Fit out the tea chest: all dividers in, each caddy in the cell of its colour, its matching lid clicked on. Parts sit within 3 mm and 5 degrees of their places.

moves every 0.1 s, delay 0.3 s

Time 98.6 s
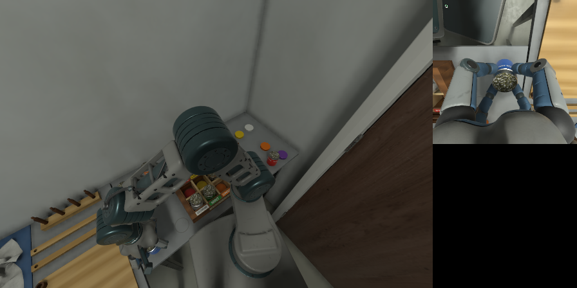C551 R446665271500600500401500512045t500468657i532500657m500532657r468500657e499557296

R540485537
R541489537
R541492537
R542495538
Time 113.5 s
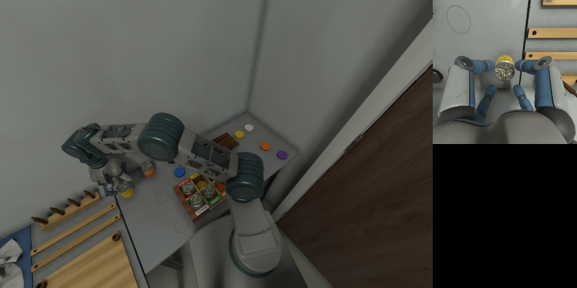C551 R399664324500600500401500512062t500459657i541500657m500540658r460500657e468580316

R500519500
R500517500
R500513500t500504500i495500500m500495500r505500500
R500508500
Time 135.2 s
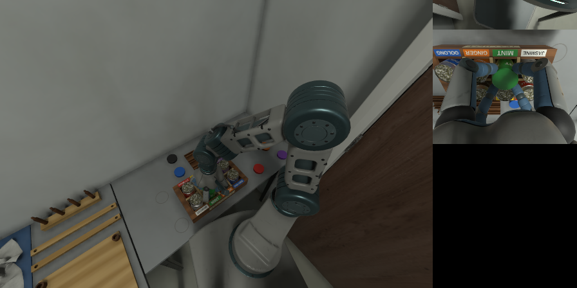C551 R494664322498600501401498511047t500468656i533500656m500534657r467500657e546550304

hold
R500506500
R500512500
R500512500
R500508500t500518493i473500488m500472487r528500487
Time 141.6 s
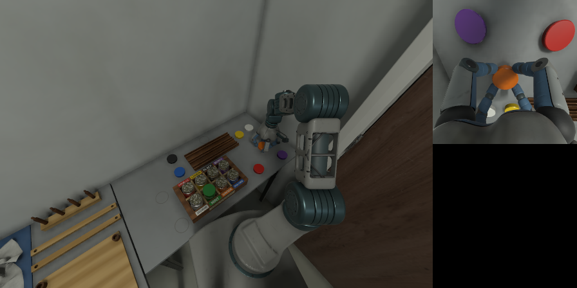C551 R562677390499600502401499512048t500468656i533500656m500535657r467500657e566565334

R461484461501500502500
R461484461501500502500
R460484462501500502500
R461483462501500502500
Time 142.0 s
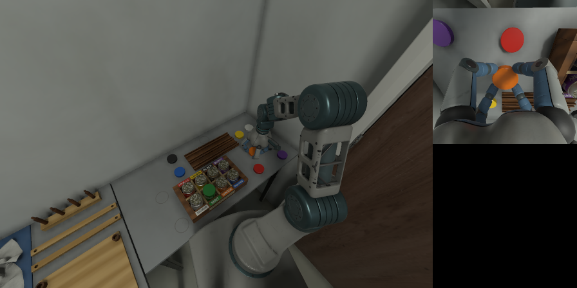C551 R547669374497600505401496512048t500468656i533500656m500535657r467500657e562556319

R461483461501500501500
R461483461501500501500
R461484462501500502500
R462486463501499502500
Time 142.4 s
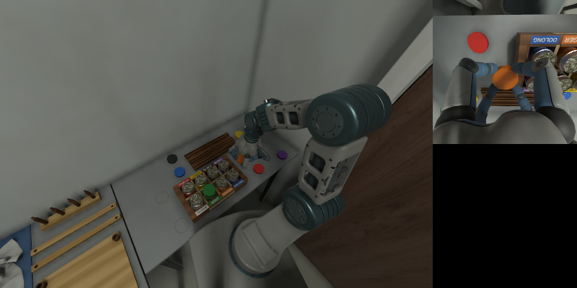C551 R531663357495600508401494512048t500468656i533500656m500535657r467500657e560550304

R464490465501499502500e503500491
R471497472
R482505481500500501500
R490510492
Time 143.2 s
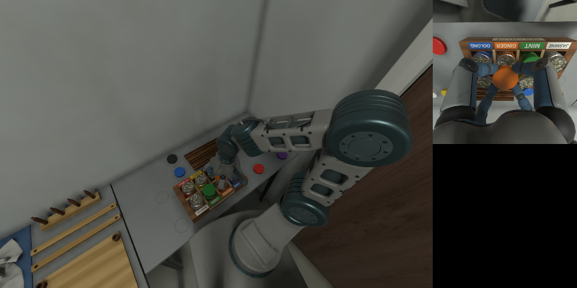C551 R507657332492599511401491512048t500468656i533500656m500535657r467500657e562549295

Ri466501482r535501481
Ri466501482r535501481
R501502500i465501482r535501482
R503511497500500501500i465501482r535501482
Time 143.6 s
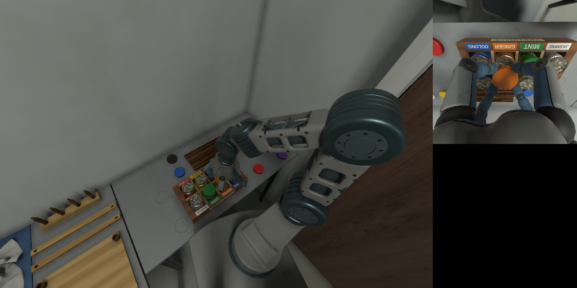C551 R507658332491599511401490512048t500467656i534500657m500535657r467500657e561549296

R505519495499500501500i465501482r535501481e492503500
R504518496i465502482r535502481
R501511499i465502482r535502481
R498506502i465502482r535502481
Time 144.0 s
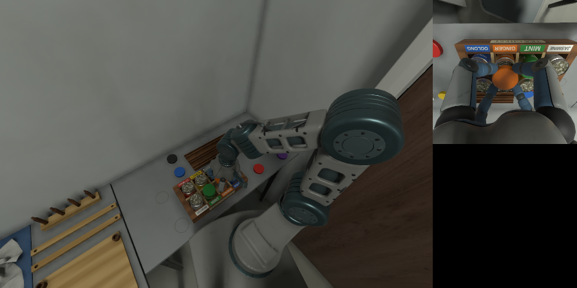C551 R507661331491599511401490512048t500467656i534500657m500534657r467500657e561549296

R497503504i465502482r535502481
R498502504496500497500i465502482r535502481
R498503503492500494500i465502482r535502481
R498505502492500494500i465502482r535502482
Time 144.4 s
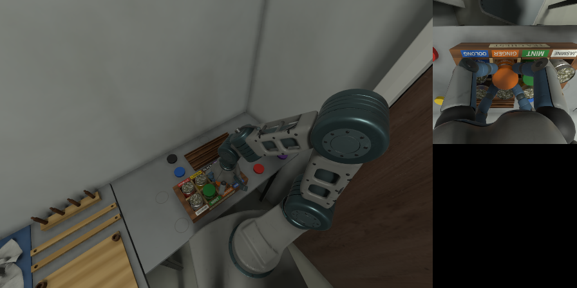C551 R508665331491599510401489512048t500467656i534500657m500534657r467500657e557550297

R499506500494500496500i465502482r535502482
R501507500i465502482r535502481
R500508500i465502482r535502481
R500509500i465502481r535502481
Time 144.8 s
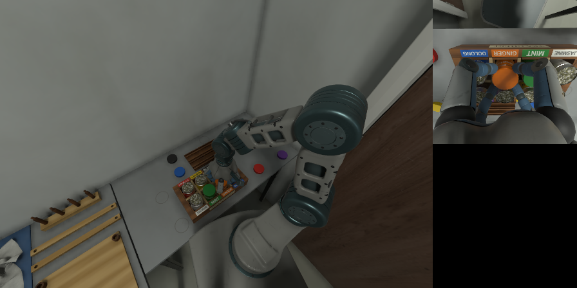C551 R507667332498600501401498512048t500467656i534500657m500534657r467500657e552551302

R501511500i465502482r535502482
R501512500t500522490i466500482m500465482r534500482
hold
R501507500
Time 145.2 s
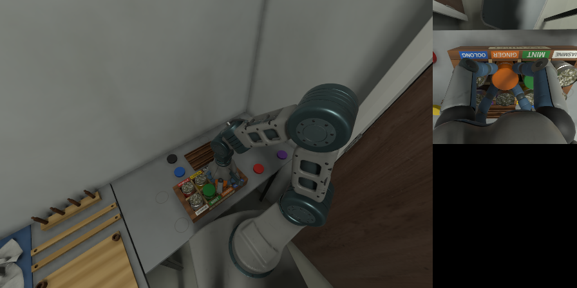C551 R507669332498600500401498512048t500467656i534500656m500534656r467500656e550552305

R501500500
R501494500
R501489500
R500487500
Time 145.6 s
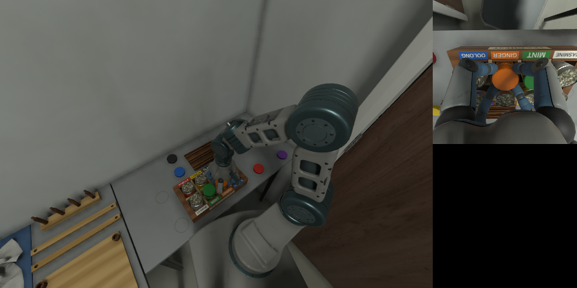C551 R507669332498600500401498512047t500468656i534500656m500534656r467500656e550551305

R500491500
hold
R500498500
hold
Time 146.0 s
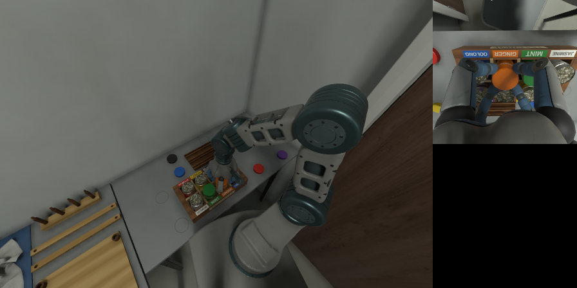C551 R507665332498600500401498512047t500468656i534500656m500534656r467500656e552551303

hold
hold
R500507500
R500513500
R500513500
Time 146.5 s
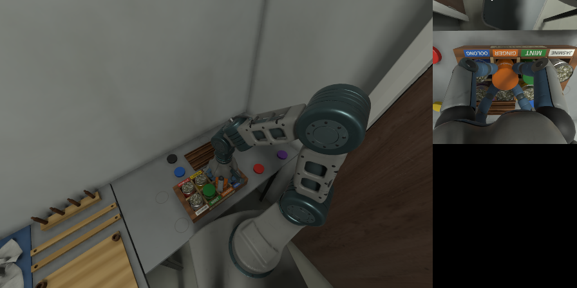C551 R507664332498600500401498512047t500468656i534500656m500534656r467500656e553550302

R499508500t500517493i473500488m500473488r527500488
Rt500506498i491500497m500490497r509500497
Rt500499500i501500500m500501500r499500500
R500501500t500497500i503500500m500503500r497500500
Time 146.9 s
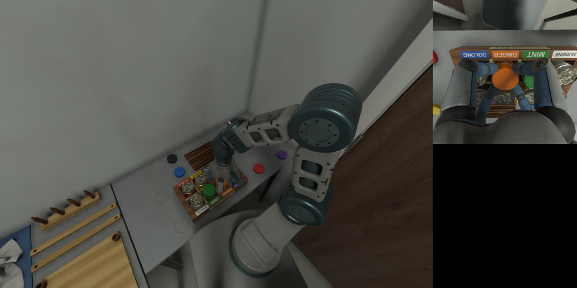C551 R507668332499600499401499512047t500468656i534500656m500534656r467500656e550551304

Rt500496500i504500500m500504500r496500500
hold
hold
Rt500498500i502500500m500502500r497500500
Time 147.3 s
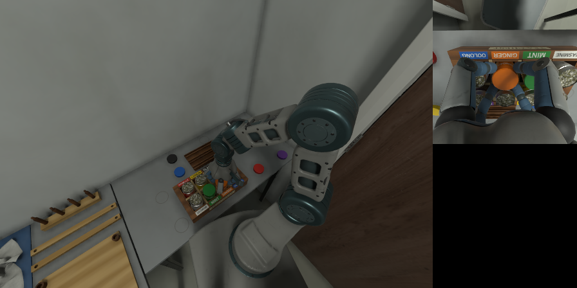C551 R507669332498600500401498512053t500465656i536500657m500537657r464500657e550551304

R500495500t500497501i502500500
R501488500i502500501m500502501r497500501
R506481504t500498501i502500501
R515477509
R527479515500500499500t500498500i501500500m500501500r499500500
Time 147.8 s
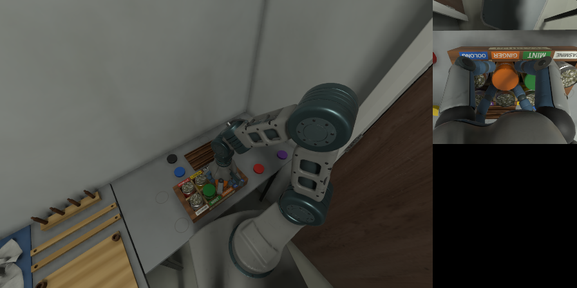C551 R507668332499600500401499512059t500461656i539500657m500540657r461500657e550551304

R538487521i501500500r499500500
R544497525t500498500m500501500
R547504526i501500500r499500500
R547509526500500499500
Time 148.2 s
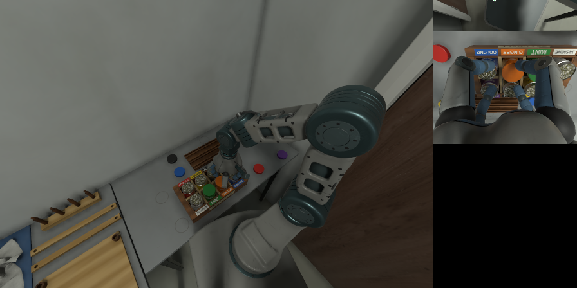C551 R513660336498600500401499512063t500459657i541500658m500541658r459500658e558550300

R546512526
R545515526
R544518525
R539522522501500499500e506511522
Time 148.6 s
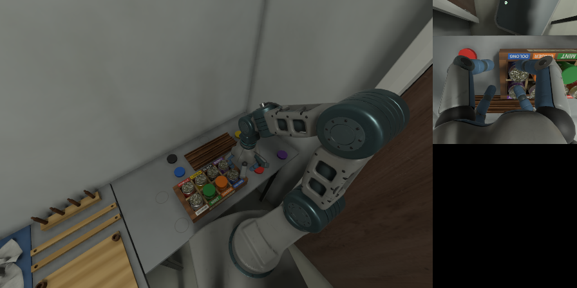C551 R532660347499600499401499512065t500457657i542500657m500542658r458500657e562550299

R531526518e505512524
R520526511e503512521
R509522507e500509517
R503516502e499508511
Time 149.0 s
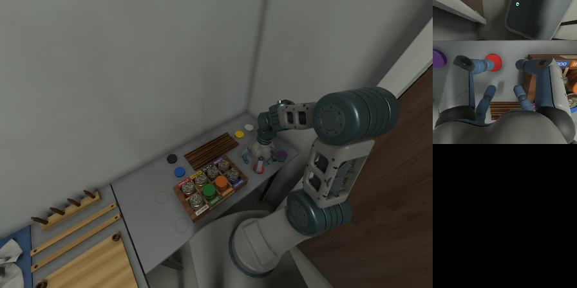C551 R550668357499600499401499512065t500457657i542500657m500542658r458500657e564553308

R500509500
R500504500
hold
R500501500
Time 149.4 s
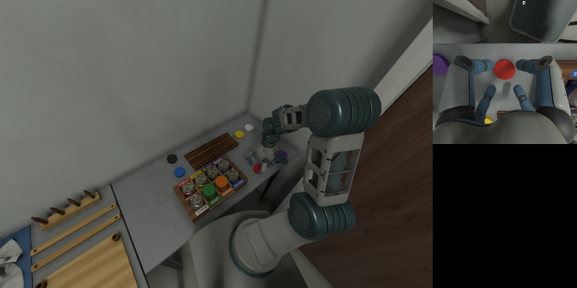C551 R555677361500600499401500512065t500457657i542500657m500542658r458500657e565557315

hold
hold
R500506500
R500512500
R500516500
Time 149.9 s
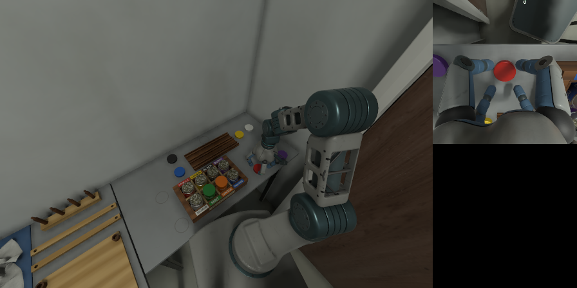C551 R555678361500600500401500512065t500457657i542500657m500542658r458500657e565557316

R500515500t500504500i495500500m500495500r505500500
R500511500
R500506500i495500500m500495500r505500500
Rt500504500i495500500m500495500r505500500
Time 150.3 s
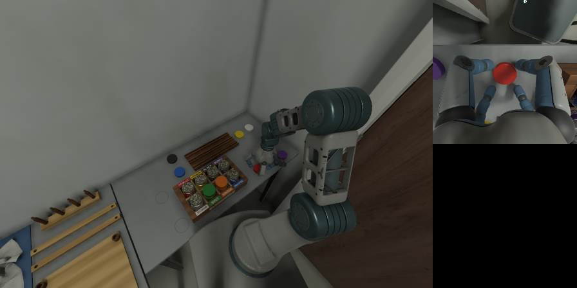C551 R555683361500600500401500512065t500457657i542500657m500542658r458500657e564559319

Rt500504500i495500500m500495500r505500500
Ri495500500m500495500r505500500
Rt500499500i498500500m500499500r502500500
Rt500508497i486500495m500486495r514500495
R500497500t500518494i472500488m500472488r528500488
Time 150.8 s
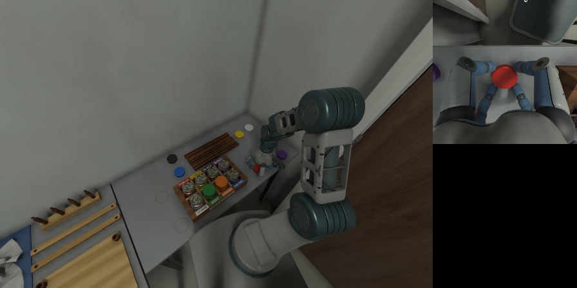C551 R555685361500600500401500512053t500463657i536500658m500535658r464500658e564561321

R500490499t500525489i463500480m500463480r537500480
R496478498t500523490i464500481
R489468495r536500481
R479463492501500500500
R468465488501500501500
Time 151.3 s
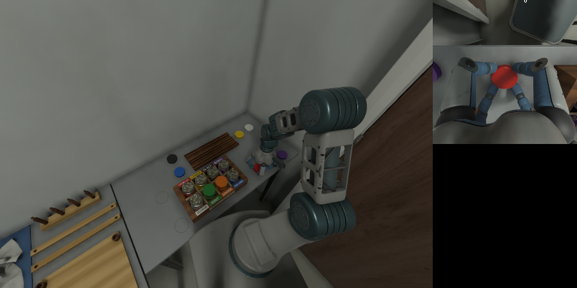C551 R555684361500600500401500512048t500466656i534500657m500533657r466500657e564560320

R460470485501500501500
R455476483501500501500
R452481481501500502500
R451486481501500502500
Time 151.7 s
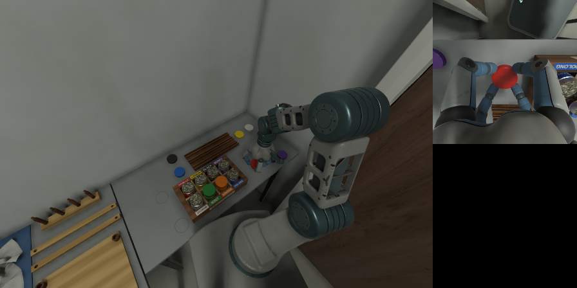C551 R547670357499600502401499512048t500466656i533500657m500533657r467500657e563553308

R450489481501500502500
R449492480501500502500
R449493480501500502500
R450494480502500502500e485502503
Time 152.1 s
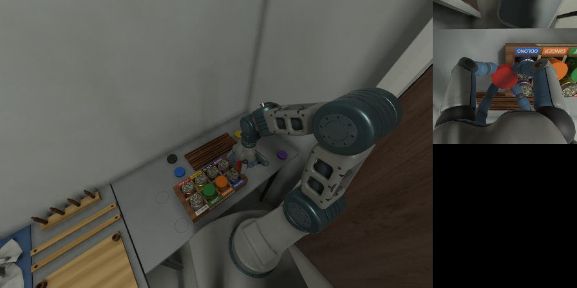C551 R528661349498600504401497512048t500466656i533500657m500533657r467500657e561550301

R449495481e482503504
R450495480502499502500
R449495480502499502500
R449494480502500502500
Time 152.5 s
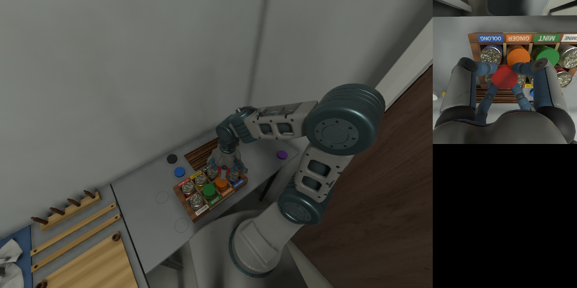C551 R507658340496600506401495512048t500466656i533500657m500533657r467500657e556550301

R452495481501500502500
R456498484501500502500
R466502487
R477505491501500501500
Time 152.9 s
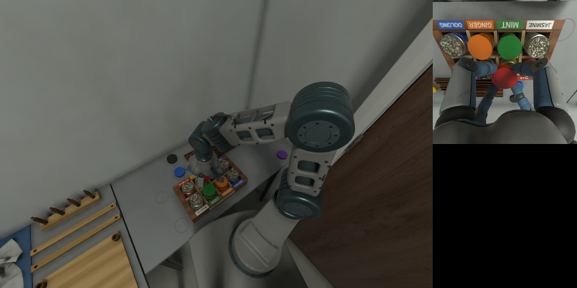C551 R486655332494599509401493512048t500466656i533500657m500533657r467500657e546551304

R488507495
R495506498
R499504500
hold
